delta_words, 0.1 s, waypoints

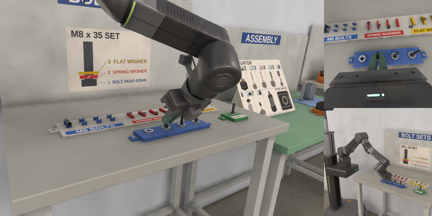R 29 212 609, -40 71 58, 83 0 56, 6. Base. Camera 1116, 2 29 96, 100 -6 0

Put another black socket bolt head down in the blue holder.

R down 3 tipaway 0 close 6
